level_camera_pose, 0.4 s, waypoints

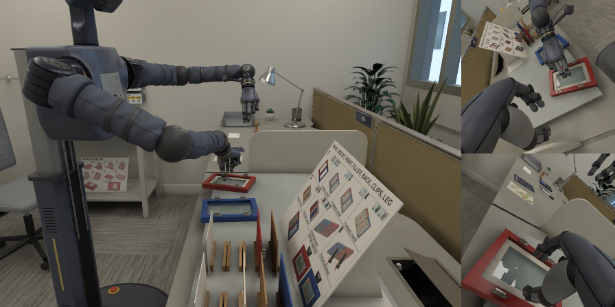R -18 454 1230, 7 98 20, 30 -21 93, 50, tips 15 14 125, 24 79 126, 7 79 126, -10 40 66, -22 39 60. L 65 275 1437, 0 100 0, -5 0 100, 32, tips 15 -23 124, 24 -70 125, 7 -71 126, -10 -40 66, -21 -39 59. Base. Camera 541, 0 29 96, 100 1 0
R495614558507598520530479593050t500500500i500500500m500500500r500500500l500500500 L516569609500600500495500600032t500500500i500500500m500500500r500500500l500500500 B500500500

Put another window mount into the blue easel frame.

R496612548508598518537480591048t500504499i500498499m500498499 Li500501500
